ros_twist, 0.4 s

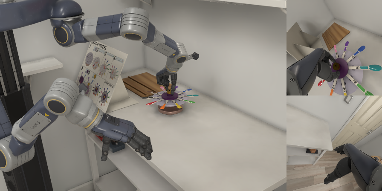R 568 -69 1009, 1 13 -99, 77 63 9, 96, tips 15 -12 123, 21 106 124, 4 106 125, -13 107 122, -28 104 102. L 301 559 901, 0 0 -100, 89 -46 0, 20, tips 14 -22 124, 15 -71 126, 6 -44 74, -10 -40 66, -21 -39 59. Base. Camera 1067 -600 1496, -57 71 -41, 80 60 -7

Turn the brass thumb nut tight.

right_twist: {linear: {x: 0.000, y: 0.000, z: 0.000}, angular: {x: 0.00, y: 0.00, z: 0.00}}
right_gripper: {position: 0.096}
right_thumb: {thumb_x: 0.000, thumb_y: 0.000, thumb_z: 0.000}
right_index: {index_x: 0.000, index_y: 0.000, index_z: 0.000}
right_middle: {middle_x: 0.000, middle_y: 0.000, middle_z: 0.000}
right_ring: {ring_x: 0.000, ring_y: 0.000, ring_z: 0.000}
right_little: {little_x: 0.000, little_y: 0.000, little_z: 0.000}
left_twist: {linear: {x: 0.000, y: 0.000, z: 0.000}, angular: {x: 0.00, y: 0.00, z: 0.00}}
left_gripper: {position: 0.078}
left_thumb: {thumb_x: 0.003, thumb_y: 0.079, thumb_z: 0.000}
left_index: {index_x: 0.013, index_y: -0.069, index_z: 0.003}
left_middle: {middle_x: -0.003, middle_y: -0.116, middle_z: 0.130}
left_ring: {ring_x: 0.000, ring_y: 0.000, ring_z: 0.000}
left_little: {little_x: 0.000, little_y: 0.000, little_z: 0.000}
cmd_vel: {linear: {x: 0.000, y: 0.000}, angular: {z: 0.000}}
